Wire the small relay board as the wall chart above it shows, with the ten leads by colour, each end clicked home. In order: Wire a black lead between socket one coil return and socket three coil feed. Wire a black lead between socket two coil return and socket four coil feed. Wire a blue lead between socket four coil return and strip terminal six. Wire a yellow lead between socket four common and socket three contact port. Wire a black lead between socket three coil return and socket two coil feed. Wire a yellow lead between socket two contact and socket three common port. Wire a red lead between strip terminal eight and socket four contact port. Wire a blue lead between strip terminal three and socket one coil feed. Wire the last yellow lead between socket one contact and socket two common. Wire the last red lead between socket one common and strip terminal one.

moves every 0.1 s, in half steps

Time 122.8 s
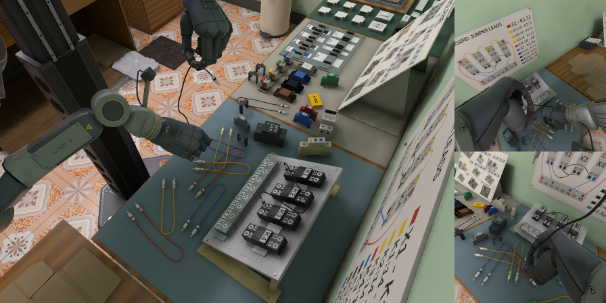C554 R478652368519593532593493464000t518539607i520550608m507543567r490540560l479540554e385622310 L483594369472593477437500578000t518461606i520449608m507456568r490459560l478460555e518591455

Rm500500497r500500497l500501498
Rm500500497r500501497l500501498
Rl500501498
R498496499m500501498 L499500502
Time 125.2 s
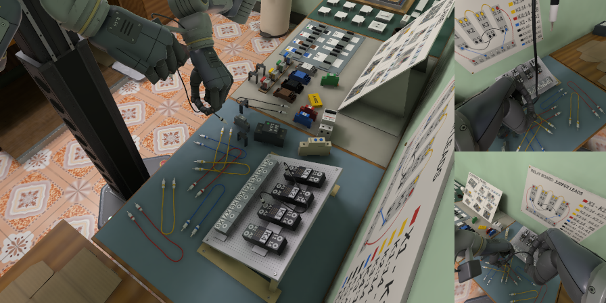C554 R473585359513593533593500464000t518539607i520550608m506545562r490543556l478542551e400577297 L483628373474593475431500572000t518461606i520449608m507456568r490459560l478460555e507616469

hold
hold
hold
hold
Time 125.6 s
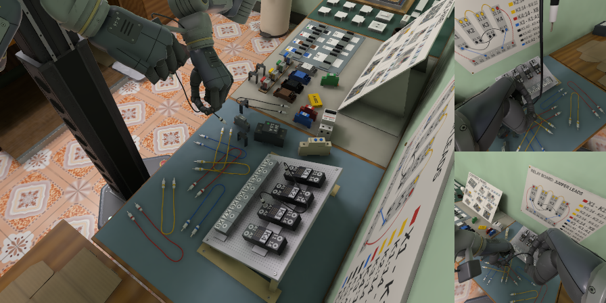C554 R473586359513593533593500464000t518539607i520550608m506545562r490543556l478542551e400577297 L483628373474593475431500572000t518461606i520449608m507456568r490459560l478460555e507616469

Li500503498
Lt499500499i499499499m500501502r500500502l501501501
Lt499506500i498492500m500501504l500500502
Lt499510500i498487500m500500505r500499503l500500502
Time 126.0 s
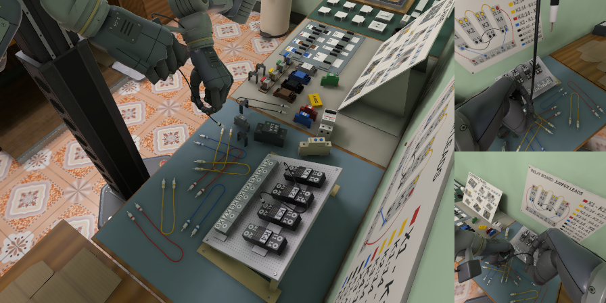C554 R473586359513593533593500464000t518539607i520550608m506545562r490543556l478542551e400577297 L483628373474593475431500572000t517463606i519445608m507457571r490459562l478460556e507616469

Lm499500505r500500502l500500502
Li499493500m500500502r500500502l500500502
Lm500500501
Lr500500502l500500501
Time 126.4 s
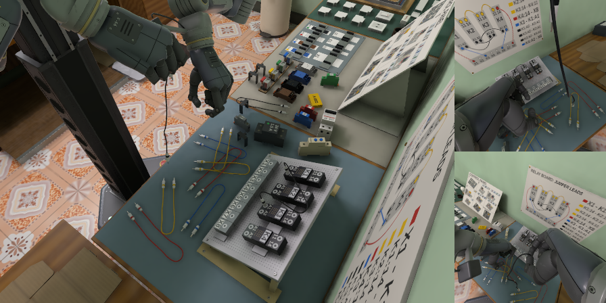C554 R473586359513593533593500464000t518539607i520550608m506545562r490543556l478542551e400577297 L483628373474593475431500572009t517470606i517435608m507457574r490458564l478460558e507616469

L501500503r500501501
L511502517r500501501l501501501
L522508533500502500500r500501501
L535518551498506499500e461510579
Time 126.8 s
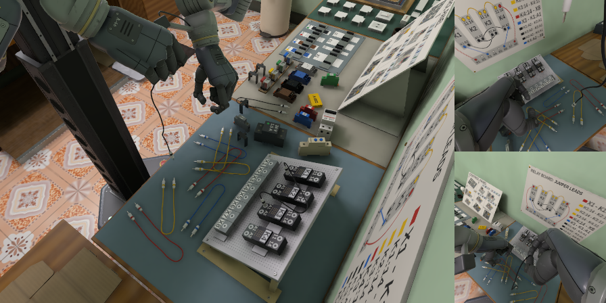C554 R473586359513593533593500464000t518539607i520550608m506545562r490543556l478542551e400577297 L487629377473593476432500573010t517470606i517435608m507456574r490460566l479461560e504618475

L538530559498508499500
L530550547500506500500
L520570528500506500500
L512576515501506498500e448524537
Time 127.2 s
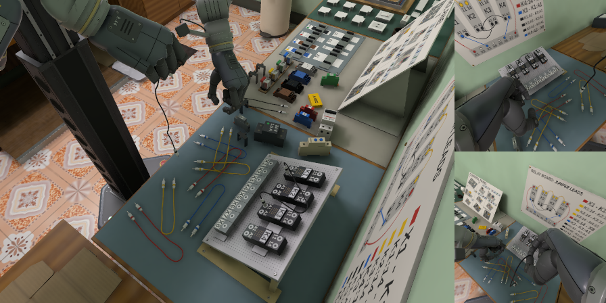C554 R473585359513593533593500464000t518539607i520550608m506545562r490543556l478542551e400577297 L493642386472593476436500576010t517470606i517435608m507456574r490460566l479461560e491623491

L505568510501504498500
L502552507500504500500
L501534504
L499516504
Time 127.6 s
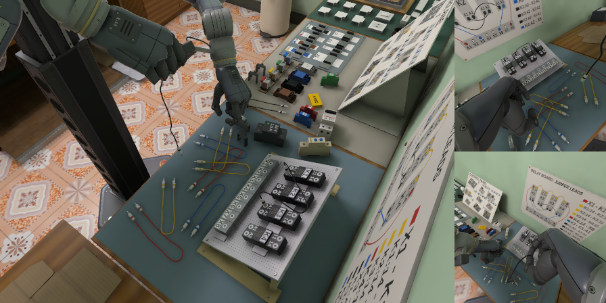C554 R473586359513593533593500464000t518539607i520550608m506545562r490543556l478542551e400577297 L494652387472593477437500578010t517470606i517435608m507456574r490460566l479461560e484626495

hold
L499500502
hold
hold
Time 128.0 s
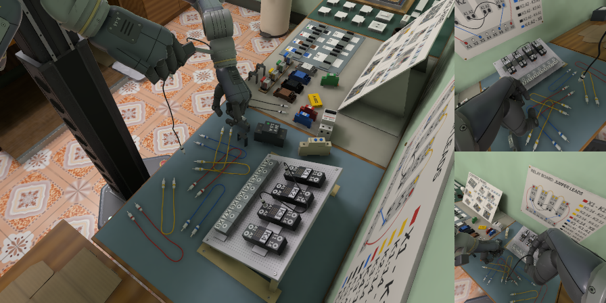C554 R473586359513593533593500464000t518539607i520550608m506545562r490543556l478542551e400577297 L494652388472593477437500578010t517470606i517435608m507456574r490460566l479461560e484626496

hold
hold
hold
hold
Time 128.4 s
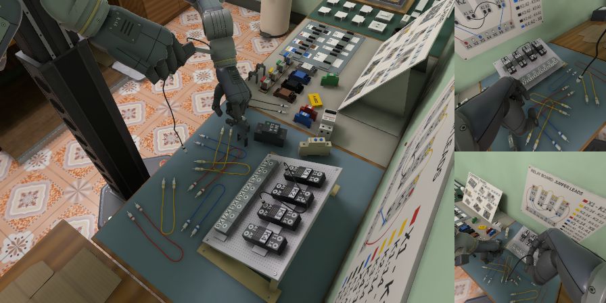C554 R473586359513593533593500464000t518539607i520550608m506545562r490543556l478542551e400577297 L494652388472593477437500578010t517470606i517435608m507456574r490460566l479461560e484626496

hold
hold
hold
hold
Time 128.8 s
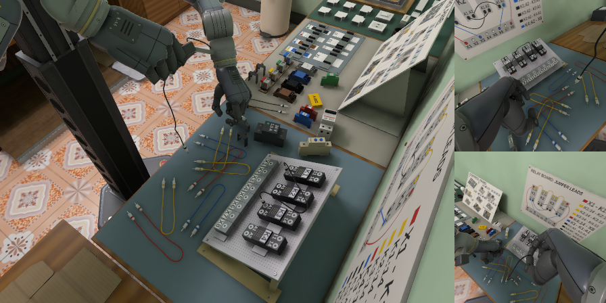C554 R473586359513593533593500464000t518539607i520550608m506545562r490543556l478542551e400577297 L494652388472593477437500578010t517470606i517435608m507456574r490460566l479461560e484626496

hold
hold
hold
hold
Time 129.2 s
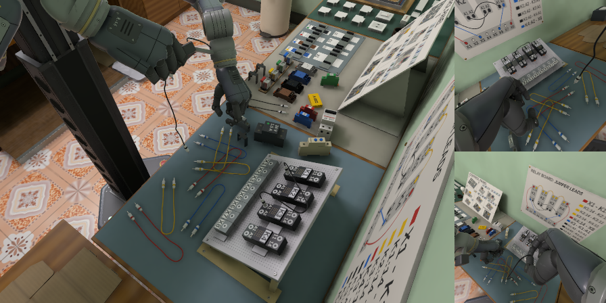C554 R473586359513593533593500464000t518539607i520550608m506545562r490543556l478542551e400577297 L494652388472593477437500578010t517470606i517435608m507456574r490460566l479461560e484626496

hold
hold
L486498493501492498500
L474496484499484496500
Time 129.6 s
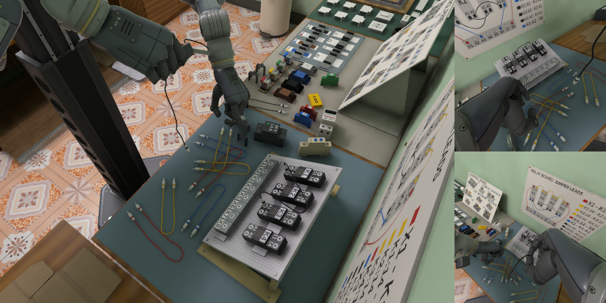C554 R473586359513593533593500464000t518539607i520550608m506545562r490543556l478542551e400577297 L492652386474593476434501575010t517470606i517435608m507456574r490460566l479461560e483627495

L460492475497476490500
L454490468496470488500
L451488465496468488500
L451490465496466488500
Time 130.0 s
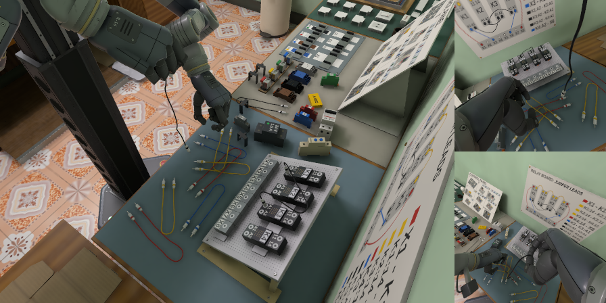C554 R473585359513593533593500464000t518539607i520550608m506545562r490543556l478542551e400577297 L483650379487594469420508559010t517470606i517435608m507456574r490460566l479461560e477638484

L451490465496466488500
L451488465495468490500
L458490468495472490500
L467494473497476490500
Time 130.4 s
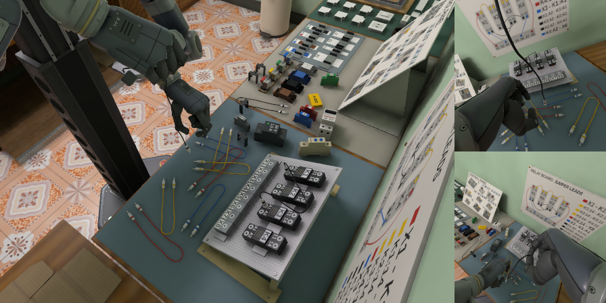C554 R473586359513593533593500464000t518539607i520550608m506545562r490543556l478542551e400577297 L474648371502594465410516539010t517470606i517435608m507456574r490460566l479461560e464648466

L477498477498486495500
L483500477
L489500477e355502473
L489502479501498498500e389492472
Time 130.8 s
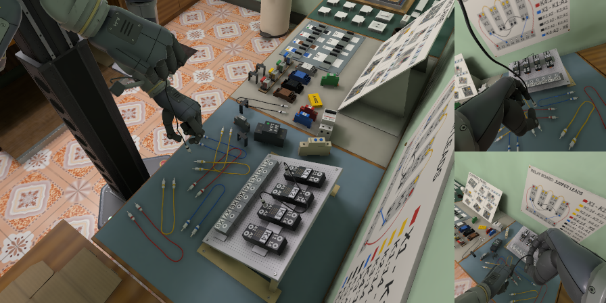C554 R473586359513593533593500464000t518539607i520550608m506545562r490543556l478542551e400577297 L471649366504594465408517535010t517471606i517435608m507456574r490460566l479461560e437652458

L495498483e447492481
Le485496495
hold
hold
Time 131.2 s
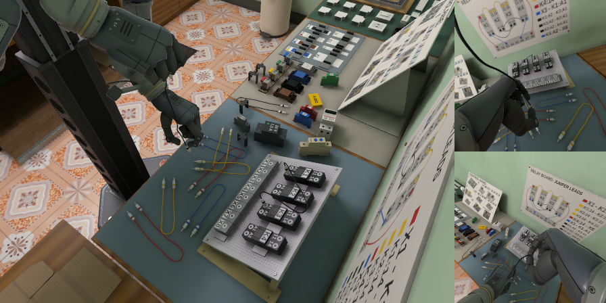C554 R473586359513593533593500464000t518539607i520550608m506545562r490543556l478542551e400577297 L471649364505593465408518535010t517471606i517435608m507456574r490460566l479461560e430650456

hold
hold
hold
hold
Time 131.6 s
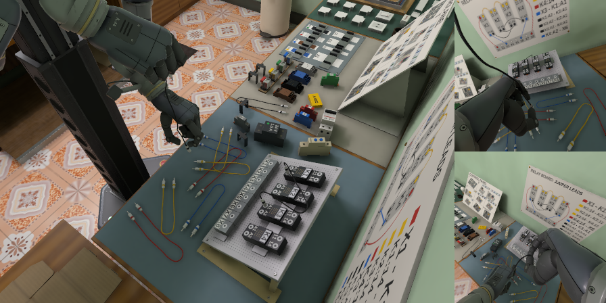C554 R473586359513593533593500464000t518539607i520550608m506545562r490543556l478542551e400577297 L470648364505593465408518535010t517471606i517435608m507456574r490460566l479461560e430650456

hold
L501500503
L504500501t501496500i501504500
Lt501495500i501505500
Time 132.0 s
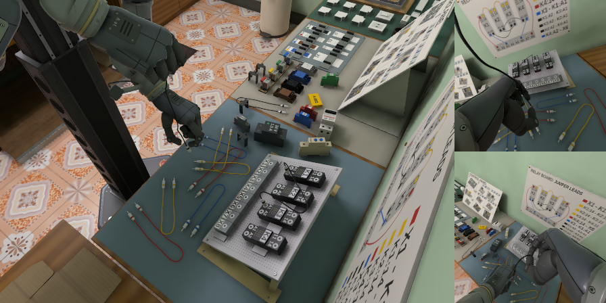C554 R473586359513593533593500464000t518539607i520550608m506545562r490543556l478542551e400577297 L471649364505593465408518535007t517469606i518437608m507456574r490460566l479461560e430650456

Lt500496500i500505500
Lt500498500i500505500
L499500502t500499500i501505500
Lt500499500i501505500
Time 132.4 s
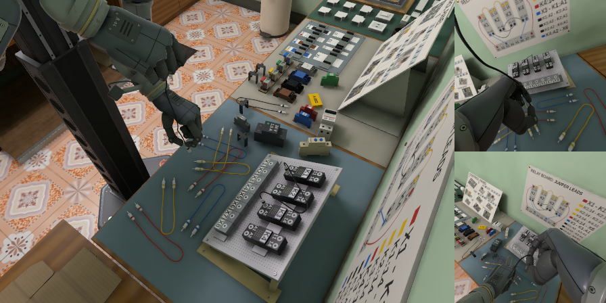C554 R473586359513593533593500464000t518539607i520550608m506545562r490543556l478542551e400577297 L471649364505593465408518535001t518466606i519443608m507456574r490460566l479461560e430650455

Lt500498500i501505500
Lt500497500i500505500
Lt500497500i500505499
Lt500497500i501505499
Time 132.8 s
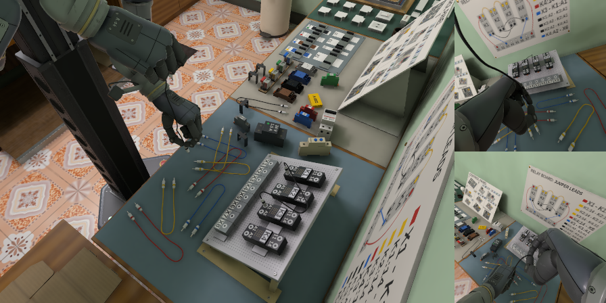C554 R473586359513593533593500464000t518539607i520550608m506545562r490543556l478542551e400577297 L471649364505593465408518535000t518463607i519448608m507456574r490460566l479461560e430650455

Lt500496500i501505498
Lt500495499
Lt500500499i500501499
Lt500496497i501505496r500500499l500500499
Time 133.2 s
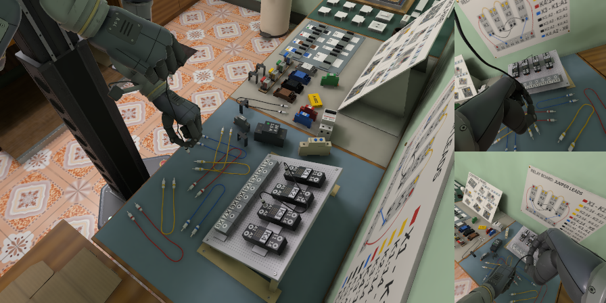C554 R473586359513593533593500464000t518539607i520550608m506545562r490543556l478542551e400577297 L471649364505593465408518535000t518463607i519449609m507456574r490460566l479461560e430650455

Lt501492495i502508494m500500497r500500497l500500497
Lt501489494i502510493l501500497
Lm500500497r500500497
Lm500500497r500500497l501499497
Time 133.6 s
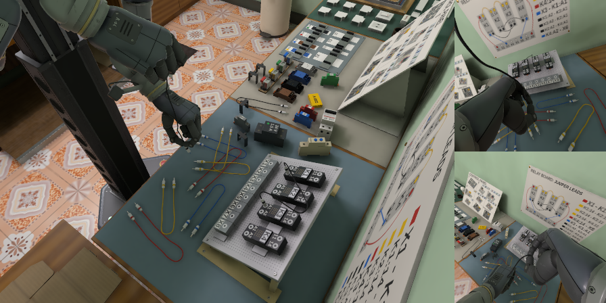C554 R473586359513593533593500464000t518539607i520550608m506545562r490543556l478542551e400577297 L471649364505593465408518535000t518462606i519449608m507456571r490460563l479461557e430650455

Lm500500497
Lm500500497r500500497
Lm500500497r500500497l500500498
Lm500500497l500500498
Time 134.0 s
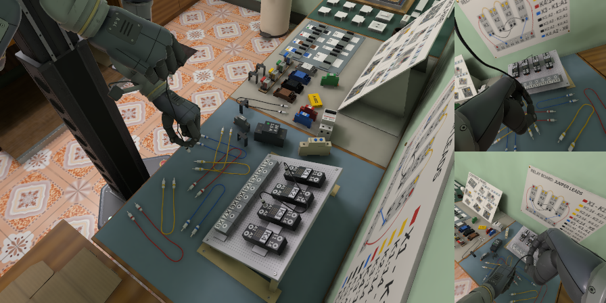C554 R473586359513593533593500464000t518539607i520550608m506545562r490543556l478542551e400577297 L471649364505593465408518535000t518462606i519449608m507456567r490460559l479460554e430650455

Lm500500497r500499497l500500498
R500502500 L501498503500502500500m500500497l500499498
R500516489494500498500 L514492497498506499500
R501534475491500497500 L529486489497508497500m500499498r499499499
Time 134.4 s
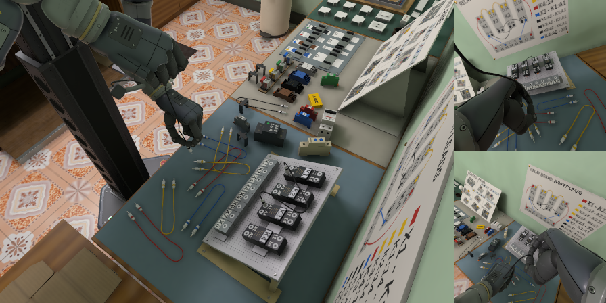C554 R473588357514594531593498464000t518539607i520550608m506545562r490543556l478542551e399578297 L473648363504593464409519537000t518462606i519449608m507456564r491459557l479459551e429650455

R502554460487500495500 L545480480498512495500l500499499
R504570448482502491500e446548495 L558474474496516492500r499499499
R504578442480502491500e439552499 L568468471495520492500r500498499
R502580441479502493500e437556503 L570468470495520492500
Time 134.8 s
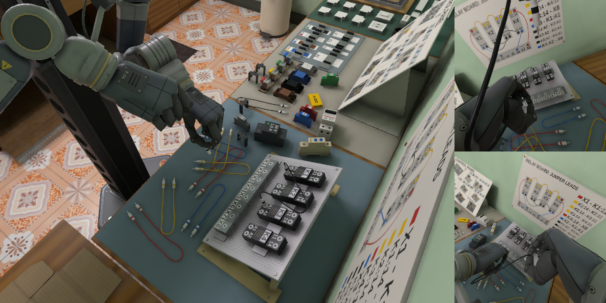C554 R474604344519596519592489464000t518539607i520550608m506545562r490543556l478542551e388588296 L486642357504592462416524548000t518462606i519449608m507455563r490457556l478458551e423648442

R504580442479502493500e441556511 L572466471495520492500
R506578443479502493500e441556515 L572470471495520490500e503466403
R504578442477502492500e444554518 L575478470493522489500e511464406
R503576444479502493500e448550521 L570490470493522489500e514458409
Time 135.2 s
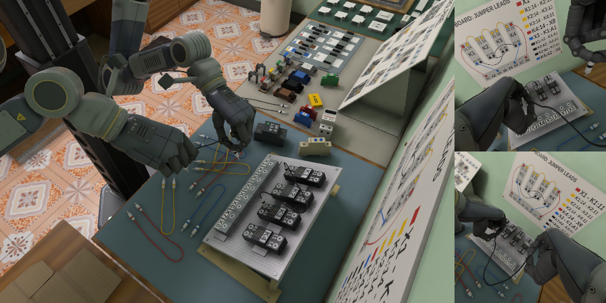C554 R476621330525597503591478465000t518539607i520550608m506545562r490543556l478542551e376600299 L503637350504591458426531560000t518462606i519449608m507455563r490457556l478458551e424641421

R502558458485500495500 L552502479495516492500e501452422
R503538474489500496500 L534510487496510494500e481440429
R502528482491502497500 L527514495498508495500e465402409
R500526483492502497500 L513516494499506497500e464380406
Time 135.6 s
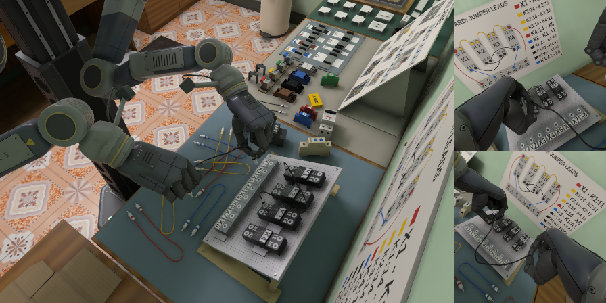C554 R477630324527596495590473467000t518539607i520550608m506545562r490543556l478542551e369606302 L511639347504589455432536564000t518462606i519449608m507455563r490457556l478458551e421626403

R500528481492500497500 L498512493e479422446
R502522484494500498500 L496504499501502498500e495474485
hold
R501500503
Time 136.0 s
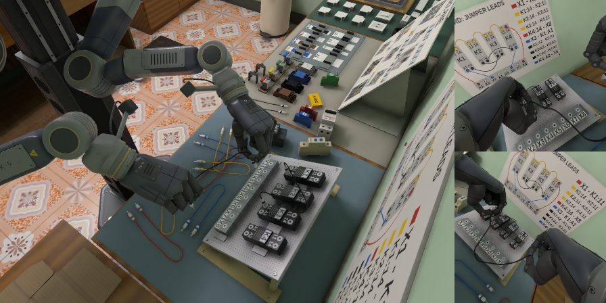C554 R477634320529596492590471468000t518539607i520550608m506545562r490543556l478542551e367609304 L511640346504589455433536565000t518462606i519449608m507455563r490457556l478458551e418616396

hold
hold
hold
hold
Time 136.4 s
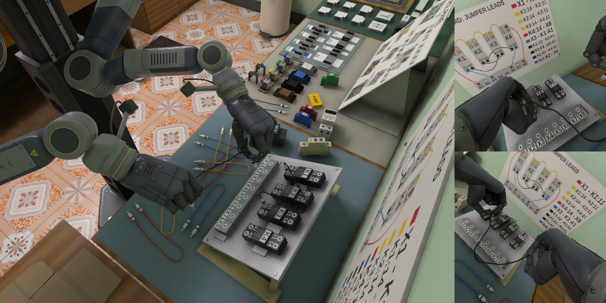C554 R477634320529596492590471468000t518539607i520550608m506545562r490543556l478542551e367609304 L510640346504589455433536565000t518462606i519449608m507455563r490457556l478458551e418616396

R499498504
hold
hold
L499500504
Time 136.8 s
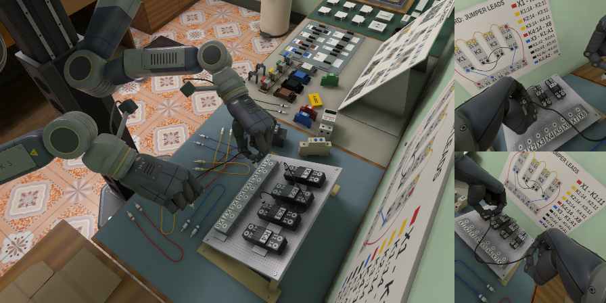C554 R477634320529596492590471468000t518539607i520550608m506545562r490543556l478542551e367609304 L511640346504589455433536565000t518462606i519449608m507455563r490457556l478458551e418616396

L498504506e500510506
L497508509e499520515
L496510511501498498500e497526520
L495514513501496498500e494532528
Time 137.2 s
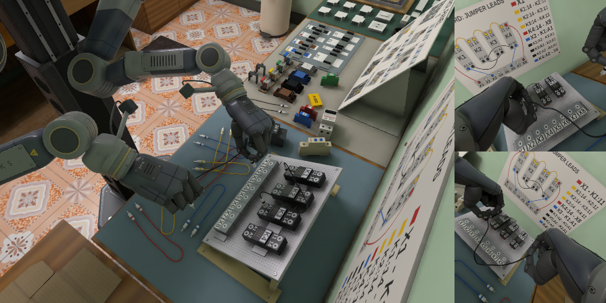C554 R477634320529596492590471468000t518539607i520550608m506545562r490543556l478542551e367609304 L510642347505590456433536565000t518462606i519449608m507455563r490457556l478458551e417620399

L494518517501496498500e495540537
L493518519499496496500e497544544
L493520521499496496500e496548552
L492522523501496496500e502550558
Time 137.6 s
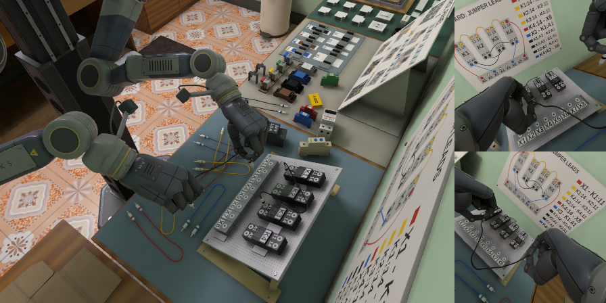C554 R477634320529596492590471468000t518539607i520550608m506545562r490543556l478542551e367609304 L509647351509590456432537563000t518462606i519449608m507455563r490457556l478458551e416629409

L492520523501496496500e506552566
L492518523500496494500e511552574
L493518525500496494500e518552581
L493516525502496494500e526548586
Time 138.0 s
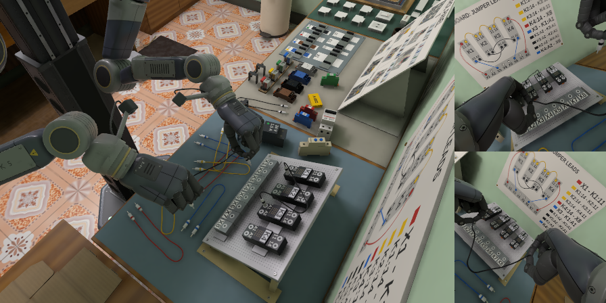C554 R477634320529596492590471468000t518539607i520550608m506545562r490543556l478542551e367609304 L507651356514589458431540561000t518462606i519449608m507455563r490457556l478458551e418641425

L494512523502496494500e536544589
L493508521502498494500e544538590
L491506520502500494500e553532587
L492504516502500494500e563526584
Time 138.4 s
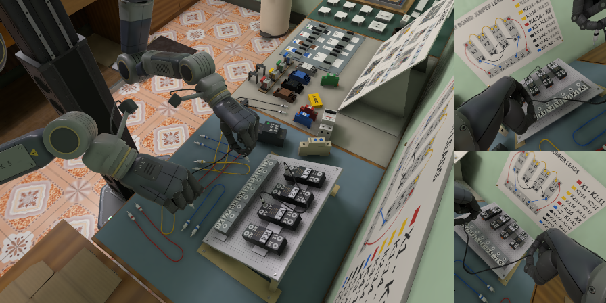C554 R477634321529596493590471468000t518539607i520550608m506545562r490543556l478542551e367609304 L506653360519589459433542561000t518462606i519449608m507455563r490457556l478458551e427649445

L493502512e566518575
L497496508499500497500e569510561
L499494504e575504553
L495498507501502498500e578498554
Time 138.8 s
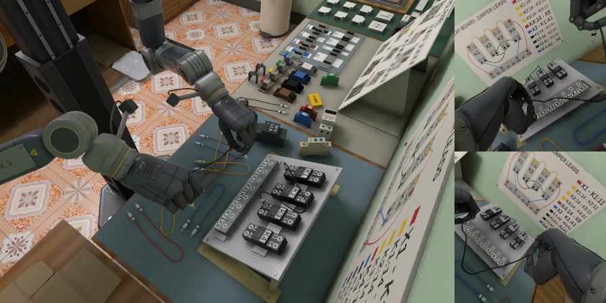C554 R477634321529596492590471468000t518539607i520550608m506545562r490543556l478542551e367609304 L505652360520589459434543561000t518462606i519449608m507455563r490457556l478458551e442652459

L491500512501502496500
L486498514502504494500e535492538
L474490512503510491500e528492535
L467484509502514488500e541488538
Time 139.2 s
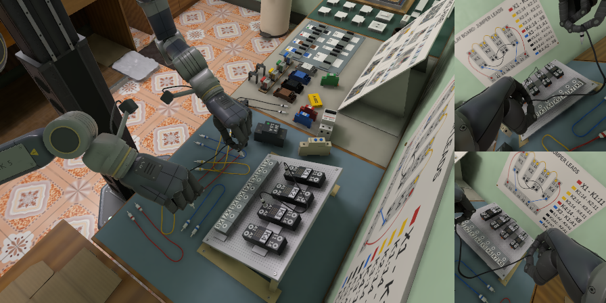C554 R477634321529596492590471468000t518539607i520550608m506545562r490543556l478542551e367609304 L502651363524588460440546565000t518462606i519449608m507455563r490457556l478458551e453650469

L470486506502514490500e553484536
L475490504502512494500e556480529
L482492502501510496500e553480524
L485492501499508496500e547482517
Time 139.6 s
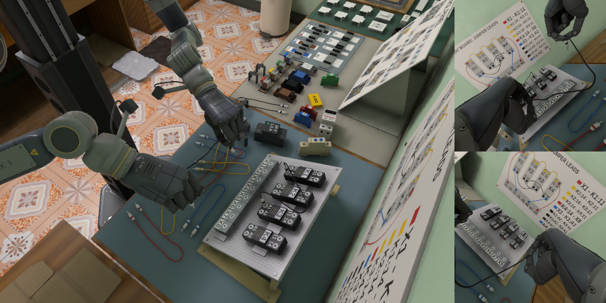C554 R477634321529596492590471468000t518539607i520550608m506545562r490543556l478542551e367609304 L497649363524588459448548571000t518462606i519449608m507455563r490457556l478458551e464646476

L487494502499508496500e538484514
L489496502e530486511
L490496503500504500500e521490506
L495498502500502500500e512494502
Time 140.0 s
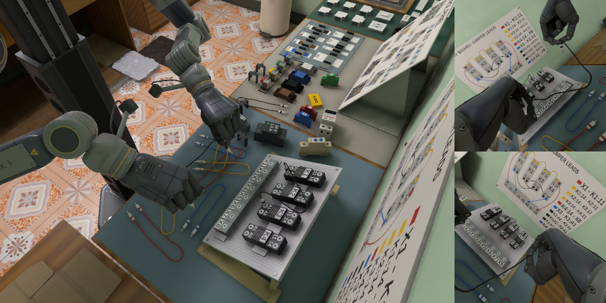C554 R477634321529596492590471468000t518539607i520550608m506545562r490543556l478542551e367609304 L495648363524587458451548573000t518462606i519449608m507455563r490457556l478458551e471643478

hold
hold
L499498502
hold
hold
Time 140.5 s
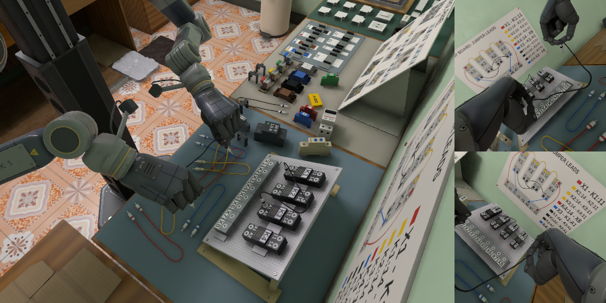C554 R477634321529596492590471468000t518539607i520550608m506545562r490543556l478542551e367609304 L495648363524587458451548572000t518462606i519449608m507455563r490457556l478458551e471643478

R501508496496500499500 L512490490499500504500
R503520491494500498500 L528482474495502507500
R504532484492502497500 L545476459495502509500
R507538481491502497500 L556470450494502511500e568478452
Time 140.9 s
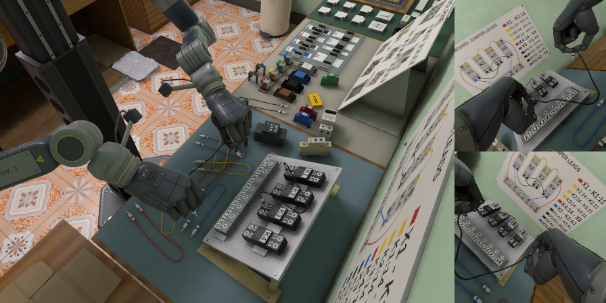C554 R478639318530595488589468468000t518539607i520550608m506545562r490543556l478542551e366612306 L502644356519588456449547572000t518462606i519449608m507455563r490457556l478458551e475643472

R508544477489500496500 L561472443493504514500
R509548476489500496500 L565480445490504516500
R508548477489502494500 L558508453490502516500
R507544479489502494500 L550536463491502512500
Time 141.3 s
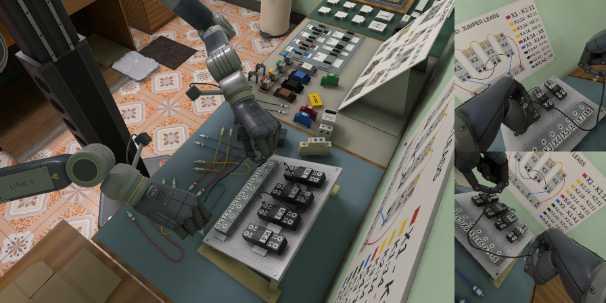C554 R481650312533592480588462470000t518539607i520550608m506545562r490543556l478542551e364619311 L515644344507586450445545571000t518462606i519449608m507455563r490457556l478458551e490636464

R506538483 L537546475495502509500
R507532488e505508504 L524542485496500505500
R505526491 L516536491
R504518495 L511530493
